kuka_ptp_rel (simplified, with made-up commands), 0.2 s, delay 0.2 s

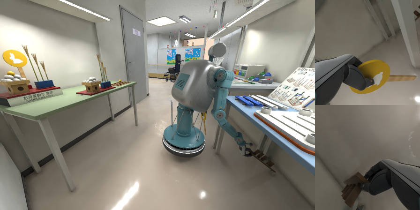R joints 17 3 23 58 -156 19 -29, 462 -418 243, 91 -23 -35, -36 3 -93, 7, tips 16 37 124, 21 59 125, 5 59 125. L joints 30 50 -76 108 -31 -50 92, 383 191 346, 4 -5 -100, -98 18 -5, 3, tips 15 -37 124, 21 -55 125, 4 -55 125. Torso joints 18. Base. Camera -550 -974 1036, 23 90 -37, 97 -26 -1

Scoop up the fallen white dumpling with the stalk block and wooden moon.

R: PTP_REL {A1 -1.59, A2 -1.23, A3 0.59, A4 2.60, A5 -0.85, A6 0.65, A7 0.02}
R: GRIP(0.0)
R: SET_thumb({thumb_x -0.9, thumb_y -0.5, thumb_z -0.7})
L: GRIP(0.0)
